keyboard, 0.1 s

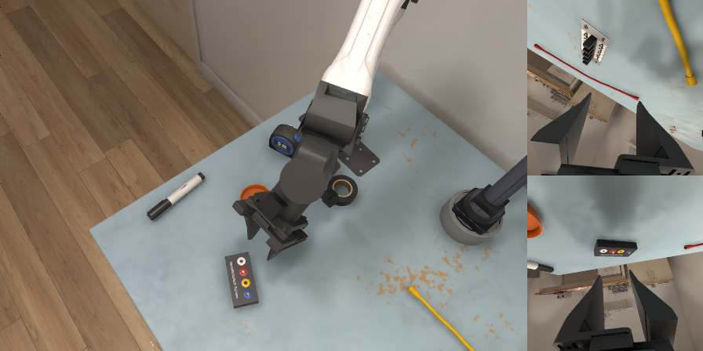R 17 618 226, -54 69 -48, 67 0 -74, 45. L 380 612 -117, -59 72 -37, 74 31 -59, 75. Camera 702, 3 86 50, 100 -3 0

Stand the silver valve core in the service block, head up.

R> d4 r2 w3
